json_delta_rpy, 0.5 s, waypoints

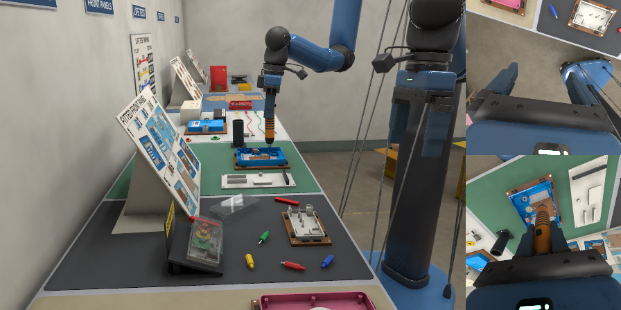R 435 -157 972, 9 -6 -99, 56 83 0, 29. L 493 404 1031, 11 5 -99, -34 -94 -8, 94. Base. Camera 1050 813 1227, -42 -85 -32, -89 45 -2

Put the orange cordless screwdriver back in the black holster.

{"right": {"position": {"x": -0.4, "y": -4.0, "z": 22.6}, "rotation": {"roll": 0.3, "pitch": 0.5, "yaw": 0.6}, "grip": 0.01}, "left": {"position": {"x": 0.8, "y": -0.3, "z": -0.3}, "rotation": {"roll": 0.0, "pitch": 0.1, "yaw": 0.0}}, "base": {"forward": 0.1, "left": 0.6, "turn_left": 0.0}}
